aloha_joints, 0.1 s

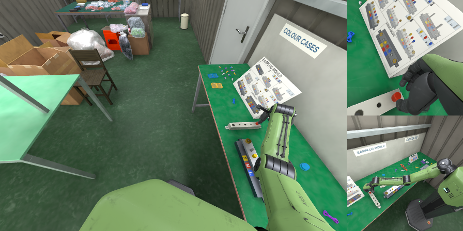R joints 43 14 55 -63 17, 698 -324 84, 0 0 -100, 92 -40 0, 26, tips 15 27 124, 24 67 125, 6 67 125, -10 40 66. Torso joints 746. Base. Camera 117 28 691, 54 23 -81, 39 -92 0
[0.744, 0.243, 0.962, -1.098, 0.303, 0.27, 0.015, 0.027, 0.124, 0.024, 0.067, 0.125, 0.006, 0.067, 0.125, -0.010, 0.040, 0.066, 0.746, 0.000, 0.000, 0.000]

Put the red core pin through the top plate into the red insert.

[0.745, 0.243, 0.958, -1.095, 0.303, 0.27, 0.014, 0.026, 0.124, 0.024, 0.067, 0.125, 0.006, 0.067, 0.125, -0.010, 0.041, 0.065, 0.746, 0.000, 0.000, 0.000]
